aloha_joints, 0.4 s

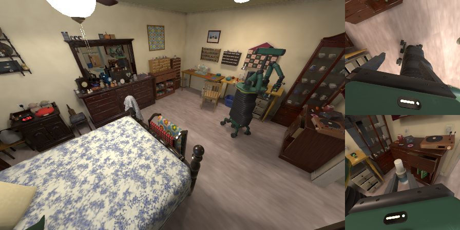R joints 16 30 8 137 84 60 14, 389 -12 290, 16 88 -44, 98 -18 0, 29. L joints -9 -14 -10 142 -3 52 1, 285 203 336, 0 0 -100, 0 -100 0, 110. Torso joints 778. Base. Camera 1799 -2046 1204, -79 18 -58, 22 98 1
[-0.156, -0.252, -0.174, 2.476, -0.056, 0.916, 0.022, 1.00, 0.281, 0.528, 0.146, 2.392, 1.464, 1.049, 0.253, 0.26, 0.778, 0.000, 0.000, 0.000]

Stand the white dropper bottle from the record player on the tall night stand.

[-0.153, -0.245, -0.183, 2.472, -0.054, 0.913, 0.008, 1.00, 0.276, 0.529, 0.150, 2.389, 1.469, 1.043, 0.257, 0.21, 0.778, -0.033, -0.037, -0.036]
